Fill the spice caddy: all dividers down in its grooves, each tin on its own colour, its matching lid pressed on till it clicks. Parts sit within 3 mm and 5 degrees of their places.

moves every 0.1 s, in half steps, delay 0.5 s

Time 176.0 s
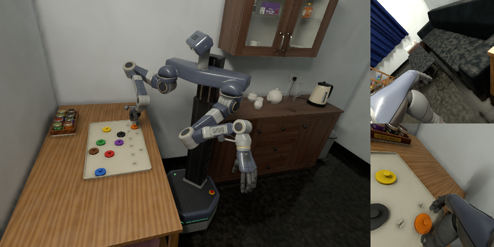C531 R432699568500600500442500581052t515512624i523580625m507580625r490540566l478539560e420620610 L577674420500600500483500599096t515512623i521394624m504394625r487393622l472396602e523663481

Rt500501500i500499500m500499500l501500500
Rt500503500i500497500m500496500
Rt500510500i500490500m500489500
Rt500511500i500489500m500488500
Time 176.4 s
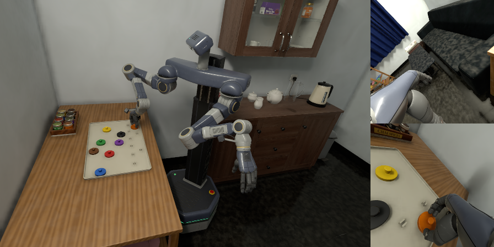C531 R431702568499600500442500581034t515522624i523571625m507571625r490540566l478539560e419622609 L577674420500600500483500599096t515512623i521394624m504394625r487393622l472396602e523663481

Rt500506500i500494500m500499500
Rt500505499m500498499r500500499l500500499
Rt501509497i499498499m499496498r500500497l500500497
R500498500t501508497
R488484499498498500500t501505499m500496499r500500497
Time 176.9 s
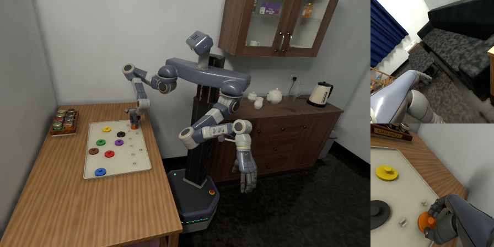C531 R431702568499600500442500581019t515529624i524564625m506563625r490540566l479539560e419622609 L577674420500600500483500599096t515512623i521394624m504394625r487393622l472396602e523663481

R468470495499494498500t500506498i500496498m500496498r500500497l501500498
R439468488500492498500t500508498i500495498l501501498e512452509
R412472479500490500500r499500497l501501498e510454502
R399474474500488502500t501510497m500495498r499500497l500500498e506464499
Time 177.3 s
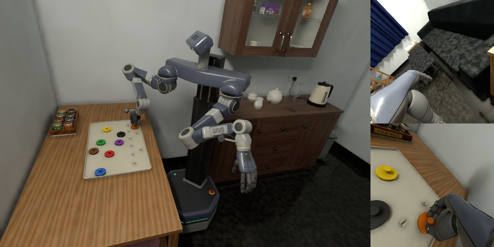C531 R431702568499600500442500581011t515534624i523561625m506560625r491540564l479539558e419622609 L577674420500600500483500599096t515512623i521394624m504394625r487393622l472396602e523663481

R397476476500488502500i499495499l500500498e503474495
R397478476500488502500t501512496i499494499m500494498r500501497l500500498e498482491
R397478476500488502500t501513495i499493498m500493497l500501498e494488484
R397478474500488500500t501514495m500492497e489494479
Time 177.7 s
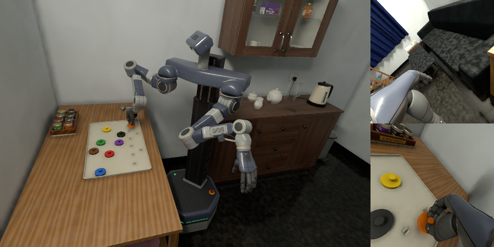C531 R421697566501600500438500579011t515534624i524560624m506560625r491540561l479540555e422613612 L577674420500600500483500599096t515512623i521394624m504394625r487393622l472396602e523663481

R395478473500488500500i498492497r500501499l500501499e487498478
R395478473500488502500r500501499l500501499e485500476
R397478476500488502500e483504469
R397478476500488502500e482506465
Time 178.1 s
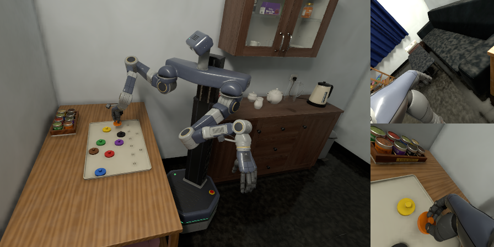C531 R398692560500600500431500573010t515535624i524560625m506560625r490540558l479540553e422609610 L577674420500600500483500599096t515512623i521394624m504394625r487393622l472396602e523663481

R397478474500488502500r499502499e479508458
R397480474500486502500e478512454
R397482474500486502500
R401488474500488502500
